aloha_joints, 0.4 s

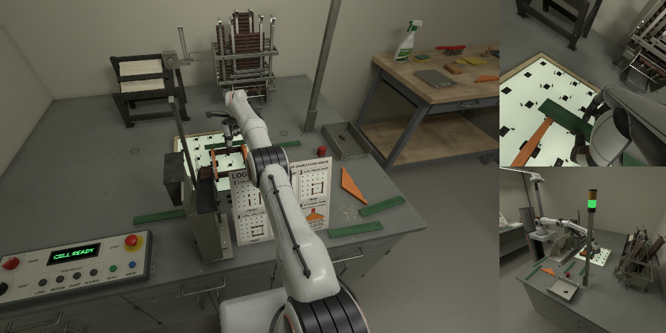R joints -2 78 25 -13 64 -15, 890 68 863, -25 9 -96, 97 0 -25, 15, tips 25 41 154, 24 92 157, 9 64 89, -15 61 79, -31 59 72. Torso joints 575. Base. Head -12 47. Camera 21 140 1641, 67 -14 -73, -21 -98 0
[-0.028, 1.359, 0.437, -0.220, 1.113, -0.268, 0.11, 0.025, 0.041, 0.154, 0.024, 0.092, 0.157, 0.009, 0.064, 0.089, -0.015, 0.061, 0.079, -0.031, 0.059, 0.072, 0.575, 0.000, 0.000, 0.000, -0.208, 0.821]

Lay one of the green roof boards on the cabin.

[-0.028, 1.358, 0.438, -0.220, 1.112, -0.268, 0.14, 0.025, 0.038, 0.155, 0.024, 0.095, 0.157, 0.009, 0.064, 0.088, -0.015, 0.062, 0.079, -0.030, 0.059, 0.073, 0.575, 0.000, 0.000, 0.000, -0.205, 0.819]
